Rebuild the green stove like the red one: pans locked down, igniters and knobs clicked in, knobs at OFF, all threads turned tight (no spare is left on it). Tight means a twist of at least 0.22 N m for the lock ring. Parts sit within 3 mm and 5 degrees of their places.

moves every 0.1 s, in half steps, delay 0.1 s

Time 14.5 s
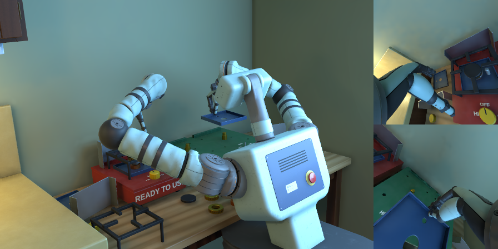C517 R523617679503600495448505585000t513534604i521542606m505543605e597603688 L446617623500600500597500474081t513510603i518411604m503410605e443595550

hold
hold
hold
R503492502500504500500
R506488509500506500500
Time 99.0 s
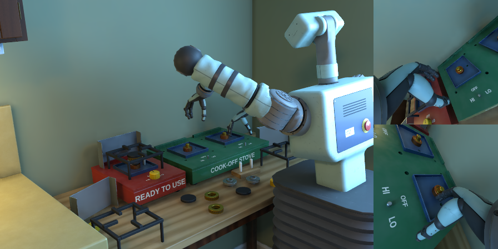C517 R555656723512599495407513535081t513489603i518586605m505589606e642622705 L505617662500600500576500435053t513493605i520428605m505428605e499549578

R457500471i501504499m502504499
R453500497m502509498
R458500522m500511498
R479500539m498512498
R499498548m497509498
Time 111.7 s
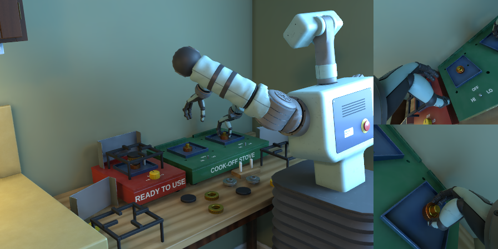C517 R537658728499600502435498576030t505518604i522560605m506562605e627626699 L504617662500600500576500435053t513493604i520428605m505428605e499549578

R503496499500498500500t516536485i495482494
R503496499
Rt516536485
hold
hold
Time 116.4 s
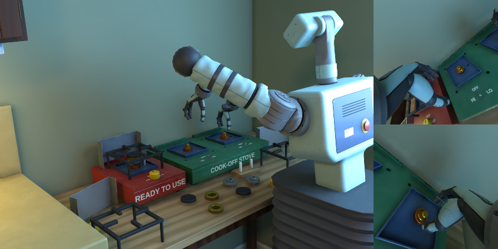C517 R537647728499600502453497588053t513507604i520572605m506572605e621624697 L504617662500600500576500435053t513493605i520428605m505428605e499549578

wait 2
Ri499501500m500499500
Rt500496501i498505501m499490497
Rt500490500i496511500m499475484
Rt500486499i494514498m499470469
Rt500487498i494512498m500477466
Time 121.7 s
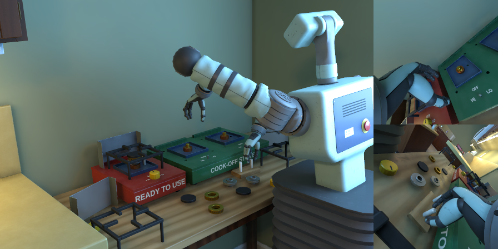C517 R561670675497600498423496436014t513520604i513556605m505536562e649644692 L504617662500600500576500435053t513493605i520428605m505428605e499549578

Ri500495500
Rt500504500i501495500
Rt500504500i501495500
Rt500504500i501494500
Rt500504500i501495500
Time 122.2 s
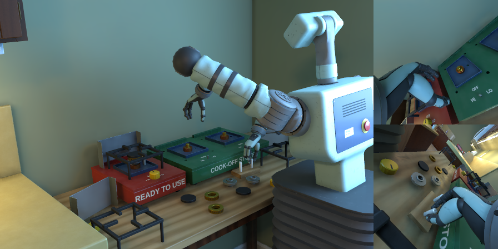C517 R561670675497600498423496436005t513525604i514549606m505536562e649644691 L504617662500600500576500435053t513493605i520428605m505428605e499549578

Rt500501500i500497499
Rt500505498i500494497m500500499
Rt501510497i501490496m500500497
Rt501512496i502489495
Ri502489496m500500497
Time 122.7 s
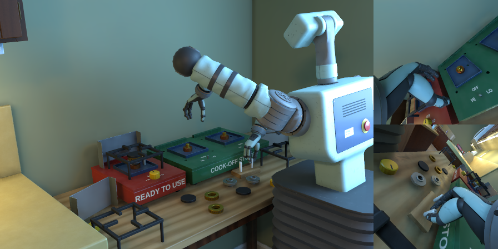C517 R561670675497600498423496436003t513526604i514546605m505537561e649644691 L504617662500600500576500435053t513493605i520428605m505428605e499549578

Rm500500497
hold
Rm500500497
hold
R501496498
R501488498m500500498
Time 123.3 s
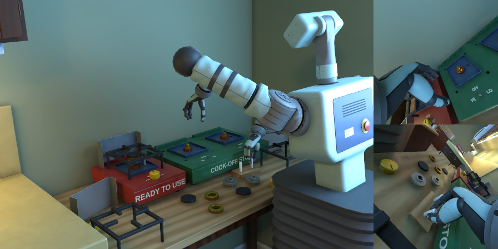C517 R561670675497600498423496436002t513527604i514546605m505537556e649644691 L504617662500600500576500435053t513493605i520428605m505428605e499549578

R503478499
R502466501500502500500
R499454504500508500500m500501498
R495436518500518500500
R490420539500528500500
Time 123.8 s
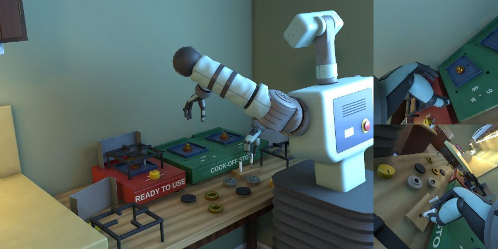C517 R561664676497600498421496439002t513527604i514546605m505537554e649641694 L504617662500600500576500435053t513493605i520428605m505428605e499549578

R483420564500538500500e489454531
R478426586500546500500e486456527
R474440598500548500500e484460523
R471454606500550500500e480464518
R471468611500550500500e477470513
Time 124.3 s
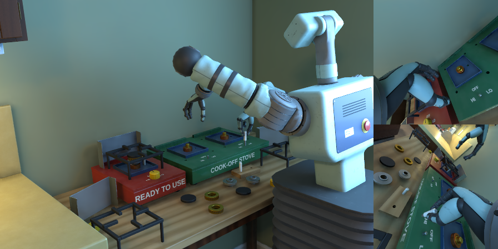C517 R556644695497600498404497471002t513527604i514546605m505538553e646629702 L504617662500600500576500435053t513493605i520428605m505428605e499549578

R472482612502550501500e473478508
R472498609503548499500
R473510600503546499500
R478526582504540501500
R484536562504532501500
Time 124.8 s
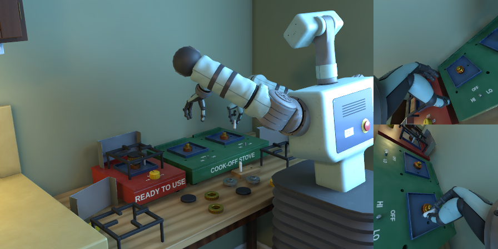C517 R548641726497600499402497517002t513527604i514546605m505538553e638622705 L504617662500600500576500435053t513493605i520428605m505428605e499549578

R492534536502522501500
R498528513502512501500
R502516501
hold
hold
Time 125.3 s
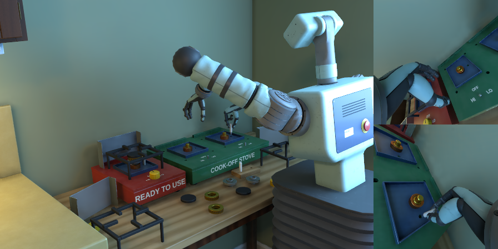C517 R545649735497600501406497535002t513527604i514546605m505538553e636624703 L504617662500600500576500435053t513493605i520428605m505428605e499549578

hold
R499502497
R498506496
hold
hold
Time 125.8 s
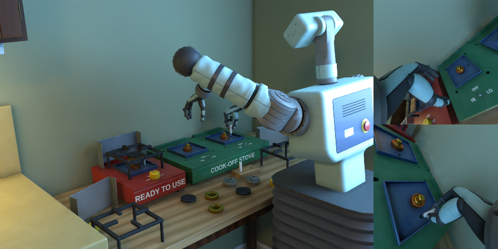C517 R545651735497600501406497534002t513527604i514546605m505538553e635624703 L504617662500600500576500435053t513493605i520428605m505428605e499549578

R502496497500502500500
hold
hold
R501498498501500498500t503510497
R500498500499500497500
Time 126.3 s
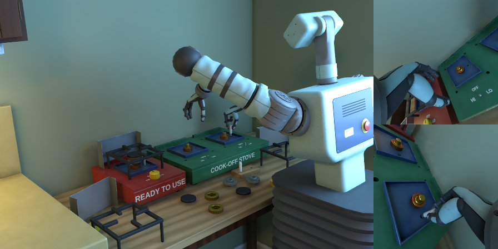C517 R545651735497600501407497535002t513527604i514546605m505538553e635625703 L504617662500600500576500435053t513493605i520428605m505428605e499549578

R501500498
R501502498
R501504498
R502504497
R502502497
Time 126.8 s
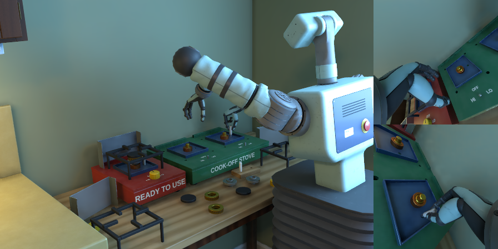C517 R545652735498600501406498535002t514527604i514546605m505538553e635625703 L504617662500600500576500435053t513493605i520428605m505428605e499549578

R501502498
hold
hold
Rt501511497
hold
Rt500513496i502487494
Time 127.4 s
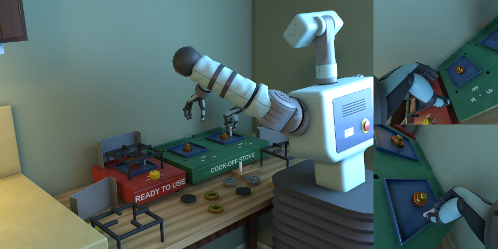C517 R545653735498600501406498535002t514527604i514546605m505538553e635625702 L504617662500600500576500435053t513493605i520428605m505428605e499549578

R501502498t501519493i503480491
R501508498t502520492i504480490
R502510497
R502512497t503520492i503480490
R503518499
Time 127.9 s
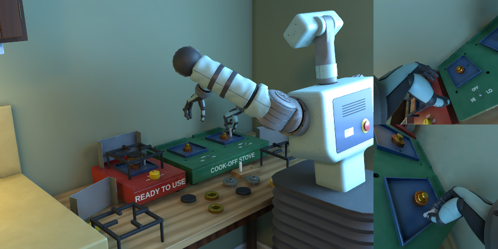C517 R545654735498600501406498535001t512528604i514545605m505538553e635626702 L504617662500600500576500435053t513493605i520428605m505428605e499549578

R503522499
R502520501
hold
hold
R502510501
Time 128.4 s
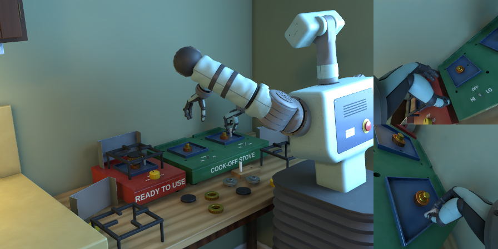C517 R545655735497600501406497535001t512528603i514545605m505538553e635626702 L504617661500600500576500435053t513493605i520428605m505428605e499549579

R503504499
R503500499
R503496499
R503492499
R503492499
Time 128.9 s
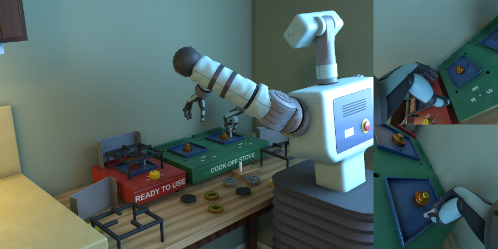C517 R545655735498600501406498535001t512527604i514545605m505538553e635626702 L504617662500600500576500435053t513493605i520428605m505428605e499549579

R503492499
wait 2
Li500499500m500501500
Lt499504501i498495501m500510498
Lt500510500i496489500m499528483
Lt500515499i494486499m500533467
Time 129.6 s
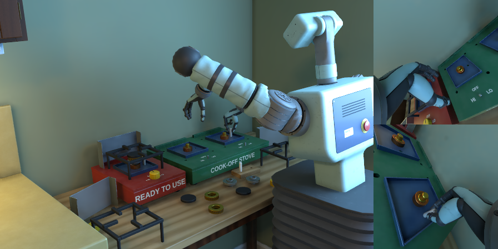C517 R545654735498600501406498535002t513527604i514545605m505538553e635626702 L504617662500600500576500435053t513495605i519425606m505434604e499549578

Lt500513498i494488498m500523463
Lm501509474
Lt500504499
Rt501520492 Lm500501496
hold
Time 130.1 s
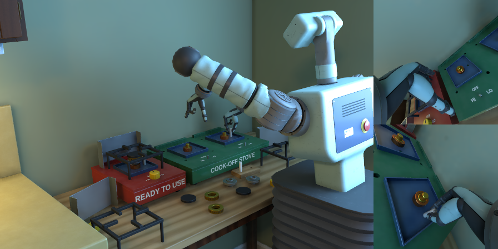C517 R545654735498600501406498535002t513527604i514545605m505538553e635626702 L504617662500600500576500435061t513510603i513411604m505463564e499549578

Rt501511497i502489496 L510496500t500490501i500505501m500500499
R503496499t501500500i500499500 L523494501500502500500t500484501i500511501
R503498499t500499500i499501500 L542498502502504501500t500485501i500511501
Rt500499500i499501500 L563508504502506501500t500488500i500513500
R502490497t500498499i500502499 L579518508500506500500t500494500i500513500
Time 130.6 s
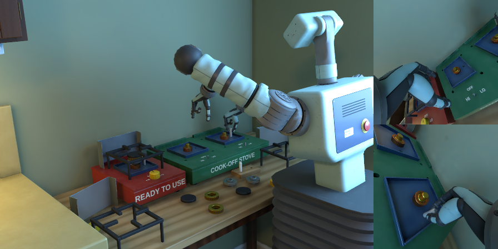C517 R545654735498600501406498535004t513525604i514547606m505538553e635626702 L510617662500600501574501433041t513496605i513422605m505463563e500548580

R503474499t500497500i500502500 L588530509500508500500t500494500i500507500
R503452499500502500500t500493500i499510499m500499503 L591540509502508501500t500495500i500506500
R503432495500508500500t500496501i499510500 L585548507502508501500t500495500i500504500
R506416485500518500500t500498501i499507500m500499506 L579558505502508501500t501484498i502516498m500500498
R511408469500526500500m500500504 L570568504502508501500t500499500i500501500m501500500
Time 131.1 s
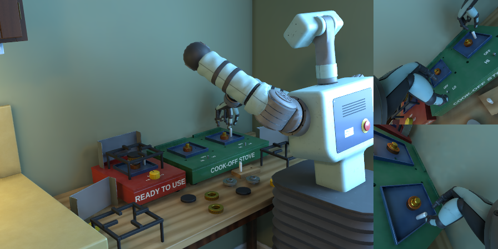C517 R545643735498600501408498540014t513520604i513557605m505537556e635622704 L534629665498600502569502428026t513487605i513434605m505463562e507547596

R519412455500532500500t500501500 L560574504500508500500m500500501
R524424444498534499500m500500502 L549582502501506498500m500500501
R527436439498536499500m500500502 L536582500503506499500
R529446433499536497500 L522572500
R530454428499534497500m500500502 L511556498502504501500
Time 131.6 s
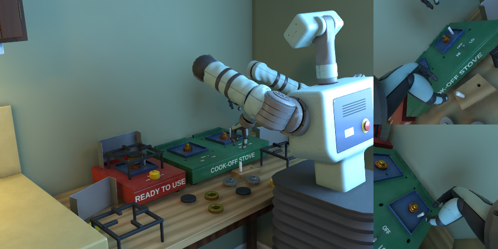C517 R551623721498600501425498566014t513521604i513558605m505537560e636613708 L547651666498600502565503424025t513487605i513435605m505463563e514560614

R532460425497534498500m500500502 L505540496
R532468425497536498500 L502524497
R532474425498536499500
R530482428498532499500
R528488437497528498500
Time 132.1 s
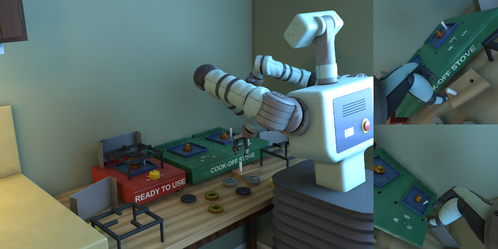C517 R559614701499600501451498587013t513521604i513558605m505536562e635596711 L548659666498600503564504423025t513487605i513435605m505463563e514569619

R522496450497524498500e489424495
R515504467498516499500e490446493 Le503496499
R508506481498510499500e498468496
Re497490498
R502498497
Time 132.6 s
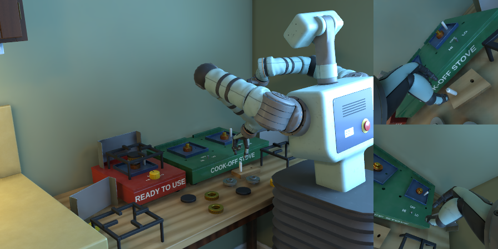C517 R563615692499600501466499594013t513521604i513558605m505536562e634578710 L548659666498600503564504423025t513487605i513435605m505463563e515568619

hold
hold
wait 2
L499498494
hold
hold
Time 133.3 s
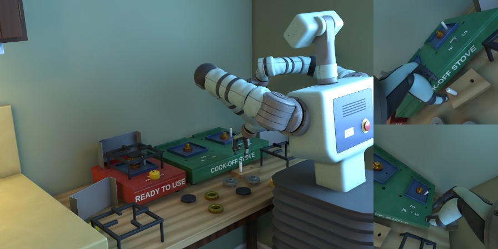C517 R564615692500600500466500594013t513521604i513558605m505536562e634578710 L548659666498600503564504423025t513487605i513435605m505463563e515568619

hold
L503514499t500494500i500505500
L504530501
L503536502t500494500
L503536499t500495500i500504500
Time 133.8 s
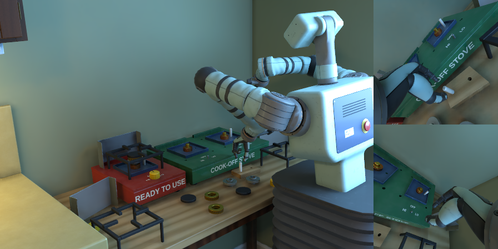C517 R564615692500600500466500594013t513521604i513558605m505536562e634578710 L548664666498600503564504423019t513482605i513438605m505463562e515571620

L501530498t500496500i500504500
L499520497t500496500i500504500
L501508496t500495500i500504500
Li500504500
Lt500496500i500504500
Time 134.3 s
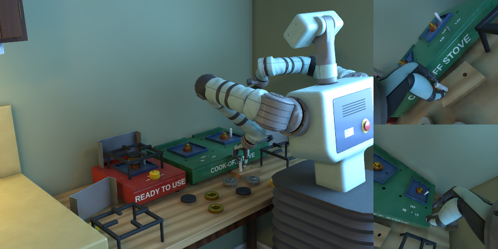C517 R564615692500600500466500594013t513521604i513558605m505536562e634578710 L549670666498600503564504423010t513476605i513444605m505463562e515578622

Lt500495500i500504500
Lt500495500i500504500
Lt500495500i500505500
Lt500495500i501505500
Lt500497499i500502499
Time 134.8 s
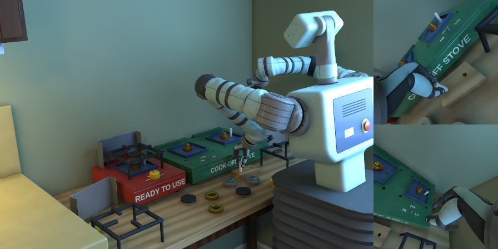C517 R564615692500600500466500594013t513521604i513558605m505536562e634578710 L549670666498600503564504423002t513471605i513449606m505463562e515578622

Lt500493497i501506497m500500498
Lt501489496i502510496m500500497
Lt501489496i502511497
Lm500500497
Lm500500497
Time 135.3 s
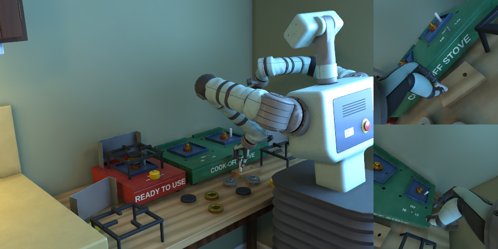C517 R564615692500600500466500594013t513521604i513558605m505536562e634578710 L549670666498600503564504423000t513469604i514450605m505463560e515578622

Li501510496
L501496498m500500497
L501488498
Re501492498 L501478498
L499462497498500499500t502489496m500500498
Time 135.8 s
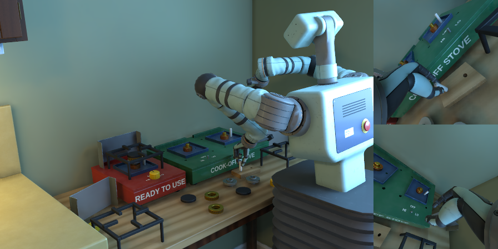C517 R564615692500600500466500594013t513521604i513558605m505536562e634578710 L549669666498600503564504423000t513469604i513450605m505463556e515577621

L499448497
Re500496500 L498430499
L492418504m500499498
L467426521
L439442540e475470461
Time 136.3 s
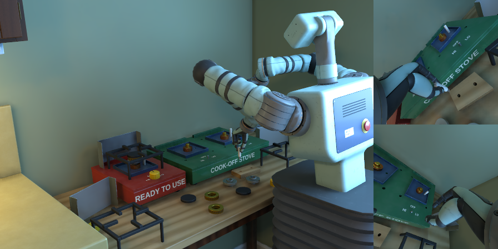C517 R564615692500600500466500594013t513521604i513558605m505536562e634575710 L547652668498600502564503423000t513469604i513450605m505462553e514565617

L421462552e475490469
L413476557
L413486557
L413490557
L413496557
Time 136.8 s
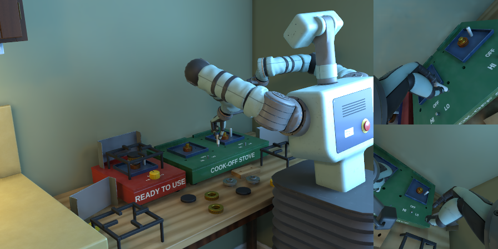C517 R563615692500600500466500594013t513521604i513558605m505536562e634575710 L524644683499600502564502423001t513469604i513450605m505462553e507562609

L416502556
L426510549e500536514
L440516539e505534518
L461518525
L481518514
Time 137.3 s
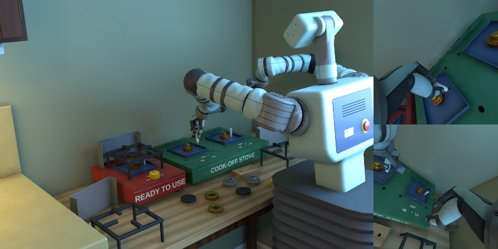C517 R563615692500600500466500594013t513521604i513558605m505536562e634575710 L504647697499600502564502423001t513469604i513449605m505462553e506571611

L492512504
hold
L502498497502500501500
hold
hold
